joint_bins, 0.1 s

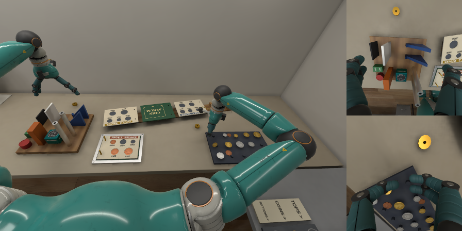R joints 103 97 -70 105 -79 87 -122, 487 -387 53, 0 0 -100, 91 -42 0, 19, tips 0 -18 130, 12 17 130, -12 17 130. L joints 133 72 -87 63 -74 103 -69, 608 351 189, 0 0 -100, 0 -100 0, 126, tips 0 88 137, 12 -87 138, -12 -87 138. Torso joints 353. Base. Camera -30 -130 651, 72 -8 -68, -6 -100 6

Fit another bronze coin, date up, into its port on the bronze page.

124 132 128 117 130 127 111 39 128 128 128 128 128 128 128 128 128 128 128 128 128 128 128 128 255 128 128 128 128 128 128 128 128 128 128 128 128 128
